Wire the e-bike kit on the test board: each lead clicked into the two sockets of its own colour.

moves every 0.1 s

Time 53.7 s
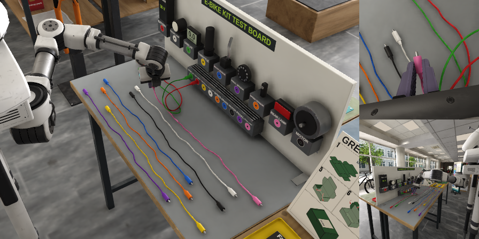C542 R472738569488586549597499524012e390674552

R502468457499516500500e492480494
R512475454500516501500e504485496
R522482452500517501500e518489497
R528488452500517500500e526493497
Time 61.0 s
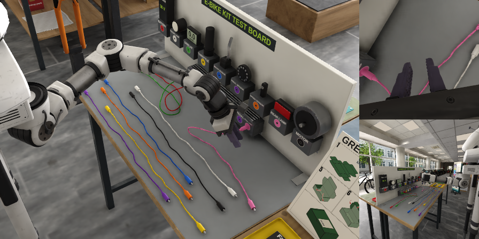C542 R548735485549586486473500404025e441686540

R495502472499519500500
R494503472500519500500
R494503472500520500500e507508496
R493504472500520500500e508508495
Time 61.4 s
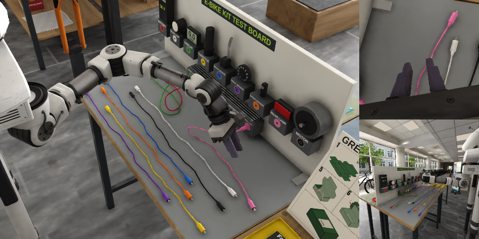C542 R545736472542586472445500417025e444690538

R494505472500520500500e509508494
R493509471500520500500
R493512470500519500500
R492518468500518500500
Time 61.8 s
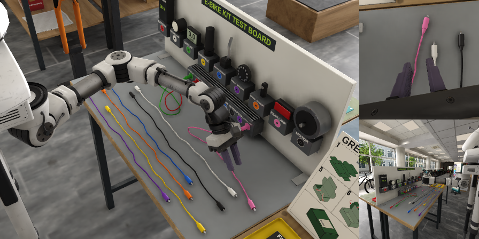C542 R542739462534587463426500433025e448694535

R492522469500516500500
R494520476500512500500
R496514484500507500500
R498507492
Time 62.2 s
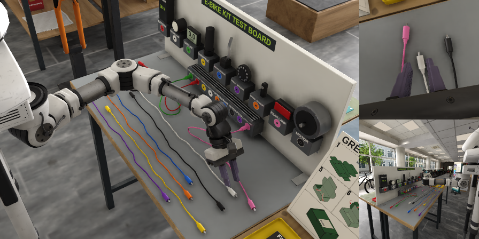C542 R540747451527587458415500447025e452700532

hold
hold
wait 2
R501505499
R502511499e502503498
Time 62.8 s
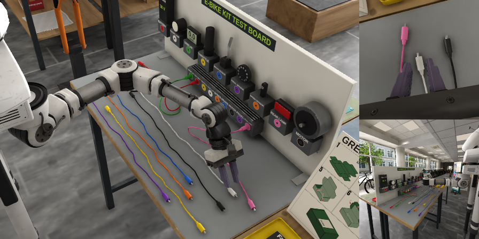C542 R540748451527587458415500447025e452701532

R503518498e503505497
R502520498
R501518498
R500513499
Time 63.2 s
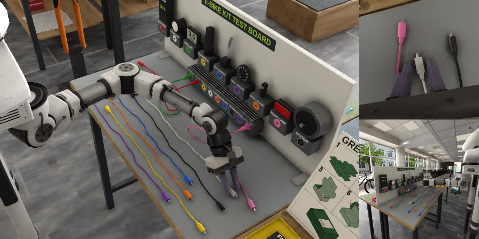C542 R540755450527587458415500447025e453704531

R500507500
R500503500
hold
R500500500500500501475
hold
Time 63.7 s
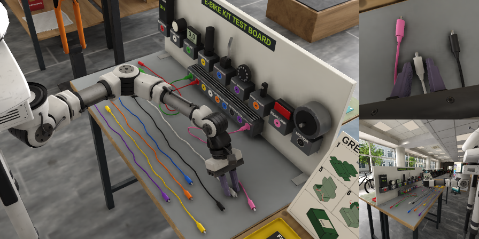C542 R540757450526587458415500447025e453705531

hold
hold
hold
hold
R499498501500499500500
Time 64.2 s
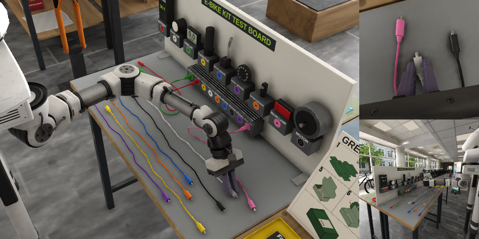C542 R540757450526587458415499447012e453705531

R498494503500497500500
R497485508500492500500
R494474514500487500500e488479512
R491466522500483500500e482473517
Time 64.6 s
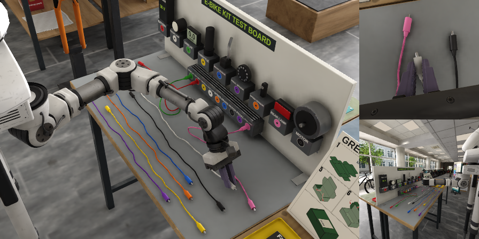C542 R539749454532587462423500436012e450701533

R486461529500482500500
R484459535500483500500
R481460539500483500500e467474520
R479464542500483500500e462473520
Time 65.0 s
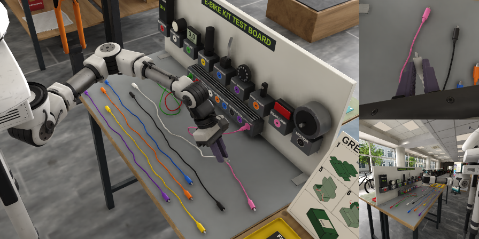C542 R532733469541587470441500419014e439690542

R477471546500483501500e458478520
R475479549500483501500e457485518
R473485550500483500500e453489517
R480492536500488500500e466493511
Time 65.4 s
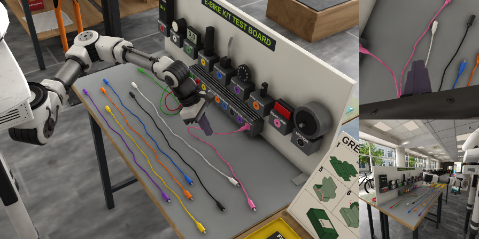C542 R523726486546587480459500409000e421683549

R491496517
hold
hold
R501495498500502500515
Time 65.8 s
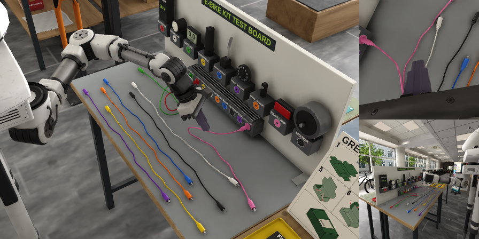C542 R521725490546587481464500407000e417682550

R502492495500506500525
R510499486500511500500
R518511476500516500500
R525524468500518500500e535517489
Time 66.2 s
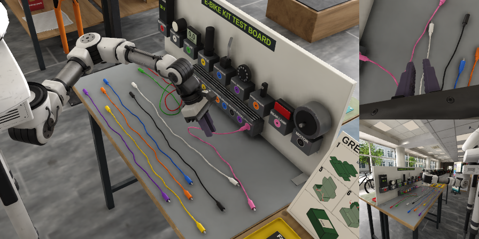C542 R524725485543587475451500413015e423685549

R528531464500519500500e541520484
R528534464500518500500e540521482
R526534466500515499500
R523532470500511499500
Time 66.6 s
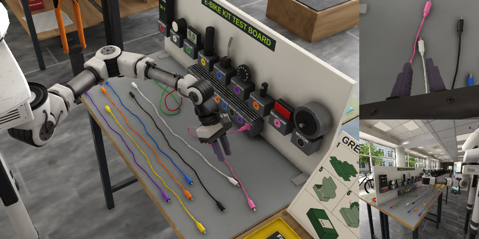C542 R536739469535587465430499429025e439693542

R520529474500507499500
R515523481501504500500
R510515488501502500500
R505507495500501500500
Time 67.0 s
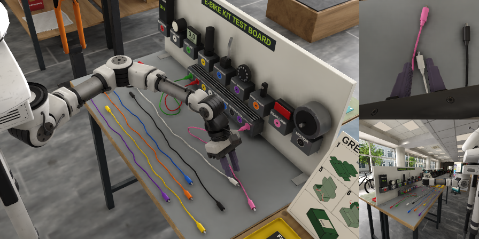C542 R542747462533587463426500433025e448699536

hold
R500500500
hold
hold
